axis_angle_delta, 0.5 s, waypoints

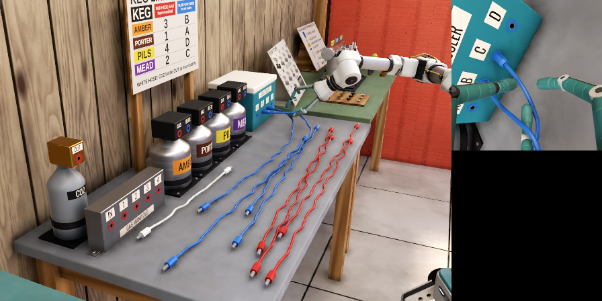R 644 -580 64, 70 -35 -63, -56 28 -78, 32, tips 0 -21 199, 19 11 199, -21 12 200. Base. Camera 898 1311 643, 1 -93 -37, -100 -1 0

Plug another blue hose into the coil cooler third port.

position: -9.1 6.4 -0.5; rotation: 0.24 0.33 -0.91 20.3; gripper: 2.9; thumb: 0.0 -0.1 0.0; index: 0.0 0.0 0.0; middle: 0.4 -0.2 -0.1
base: 0.0 0.0 0.0
